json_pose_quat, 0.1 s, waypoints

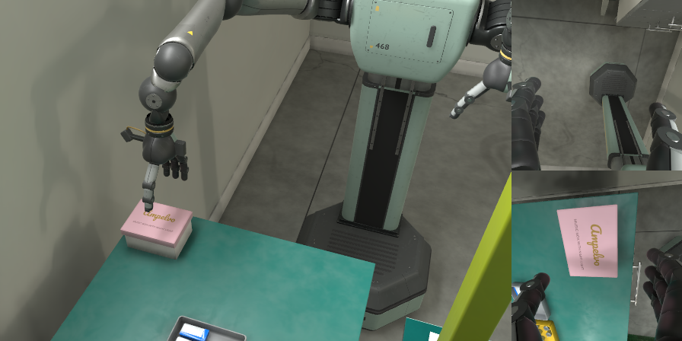R 695 -446 149, 17 0 -99, -99 -1 -17, 118, tips 0 -69 144, 23 67 146, 0 67 147, -23 67 147. L 408 218 300, 0 0 -100, 0 -100 0, 126, tips 0 76 145, 23 -74 147, 0 -74 147, -23 -74 147. Camera 1443 33 991, -70 -24 -67, -32 95 0
{"right": {"position": [0.695, -0.446, 0.149], "rotation": [0.060, -0.709, 0.700, -0.060], "gripper": 0.118, "thumb": [0.000, -0.069, 0.144], "index": [0.023, 0.067, 0.146], "middle": [0.000, 0.067, 0.147], "ring": [-0.023, 0.067, 0.147]}, "left": {"position": [0.408, 0.218, 0.300], "rotation": [0.001, 1.000, -0.001, -0.002], "gripper": 0.126, "thumb": [0.000, 0.076, 0.145], "index": [0.023, -0.074, 0.147], "middle": [0.000, -0.074, 0.147], "ring": [-0.023, -0.074, 0.147]}}

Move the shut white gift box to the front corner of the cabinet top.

{"done": true}
